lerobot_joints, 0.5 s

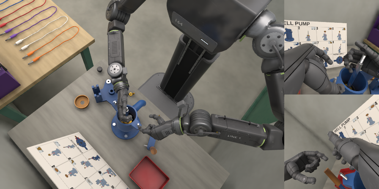R joints 13 32 -49 102 135 -13 -15, 431 35 263, -13 99 -1, 99 13 0, 0, tips 54 81 67, 19 67 88, 4 70 94, -11 66 89, -27 58 77. L joints 31 60 -61 126 29 -31 92, 434 84 267, -1 -75 -66, -100 1 0, 32, tips 12 -9 104, 13 -70 105, 5 -36 62, -8 -33 56, -18 -33 50. Torso joints 816. Base. Camera 616 144 962, -34 -20 -92, -68 73 9
{"right_j1.pos": 12.6, "right_j2.pos": 32.1, "right_j3.pos": -48.5, "right_j4.pos": 102.3, "right_j5.pos": 135.1, "right_j6.pos": -13.4, "right_j7.pos": -15.4, "right_grip.pos": 0, "right_thumb_x.pos": 53.8, "right_thumb_y.pos": 80.6, "right_thumb_z.pos": 66.8, "right_index_x.pos": 19.2, "right_index_y.pos": 67.4, "right_index_z.pos": 87.9, "right_middle_x.pos": 3.7, "right_middle_y.pos": 70.4, "right_middle_z.pos": 93.6, "right_ring_x.pos": -10.9, "right_ring_y.pos": 65.9, "right_ring_z.pos": 88.7, "right_little_x.pos": -26.6, "right_little_y.pos": 57.8, "right_little_z.pos": 76.9, "left_j1.pos": 31.0, "left_j2.pos": 60.1, "left_j3.pos": -61.3, "left_j4.pos": 126.3, "left_j5.pos": 29.0, "left_j6.pos": -31.0, "left_j7.pos": 91.5, "left_grip.pos": 39, "left_thumb_x.pos": 12.3, "left_thumb_y.pos": -8.7, "left_thumb_z.pos": 104.2, "left_index_x.pos": 12.6, "left_index_y.pos": -69.7, "left_index_z.pos": 105.0, "left_middle_x.pos": 5.3, "left_middle_y.pos": -36.3, "left_middle_z.pos": 62.1, "left_ring_x.pos": -8.4, "left_ring_y.pos": -33.3, "left_ring_z.pos": 55.7, "left_little_x.pos": -17.6, "left_little_y.pos": -32.9, "left_little_z.pos": 49.6, "t1.pos": 816.2, "forward.pos": 0.0, "left.pos": 0.0, "turn_left.pos": 0.0}

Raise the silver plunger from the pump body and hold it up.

{"right_j1.pos": 12.2, "right_j2.pos": 32.0, "right_j3.pos": -48.5, "right_j4.pos": 102.6, "right_j5.pos": 134.9, "right_j6.pos": -13.4, "right_j7.pos": -15.5, "right_grip.pos": 0, "right_thumb_x.pos": 53.9, "right_thumb_y.pos": 80.6, "right_thumb_z.pos": 66.9, "right_index_x.pos": 19.2, "right_index_y.pos": 56.4, "right_index_z.pos": 81.9, "right_middle_x.pos": 3.7, "right_middle_y.pos": 58.4, "right_middle_z.pos": 86.6, "right_ring_x.pos": -10.9, "right_ring_y.pos": 53.9, "right_ring_z.pos": 82.7, "right_little_x.pos": -25.6, "right_little_y.pos": 48.8, "right_little_z.pos": 70.9, "left_j1.pos": 31.0, "left_j2.pos": 60.1, "left_j3.pos": -61.3, "left_j4.pos": 126.3, "left_j5.pos": 29.0, "left_j6.pos": -31.0, "left_j7.pos": 91.5, "left_grip.pos": 39, "left_thumb_x.pos": 12.3, "left_thumb_y.pos": -8.8, "left_thumb_z.pos": 104.2, "left_index_x.pos": 12.6, "left_index_y.pos": -69.6, "left_index_z.pos": 105.0, "left_middle_x.pos": 5.3, "left_middle_y.pos": -36.3, "left_middle_z.pos": 62.2, "left_ring_x.pos": -8.4, "left_ring_y.pos": -33.3, "left_ring_z.pos": 55.6, "left_little_x.pos": -17.8, "left_little_y.pos": -32.9, "left_little_z.pos": 49.6, "t1.pos": 816.2, "forward.pos": 0.0, "left.pos": -0.1, "turn_left.pos": 0.0}
